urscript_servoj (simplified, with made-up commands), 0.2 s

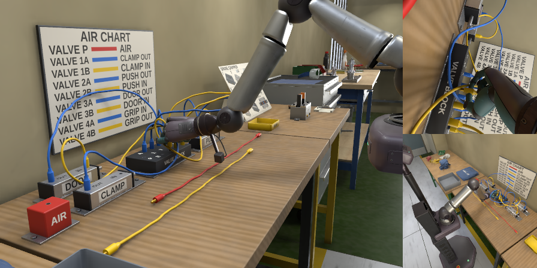R joints 4 59 16 96 6 -48 -86, 731 52 75, 74 -51 -43, 61 79 11, 3, tips 17 33 107, 20 57 108, 6 45 62, -10 43 56, -22 42 51. Torso joints 722. Base. Camera 126 967 366, 45 -86 -24, -89 -46 -2
servoj([0.0785, 1.0230, 0.2855, 1.6674, 0.0970, -0.8332, -1.5026])
rq_move(247)
set_thumb([0.017, 0.033, 0.107])
set_index([0.020, 0.057, 0.108])
set_middle([0.006, 0.045, 0.062])
set_ring([-0.010, 0.043, 0.056])
set_little([-0.022, 0.042, 0.051])
set_torso([0.722])
set_base([0.000, 0.000, 0.0000])

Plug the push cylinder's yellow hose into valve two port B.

servoj([0.0768, 1.0307, 0.2842, 1.6641, 0.0958, -0.8384, -1.5016])
rq_move(255)
set_thumb([0.019, 0.043, 0.103])
set_index([0.020, 0.049, 0.104])
set_ring([-0.010, 0.043, 0.055])
set_little([-0.021, 0.041, 0.051])
set_base([0.000, 0.000, -0.0001])
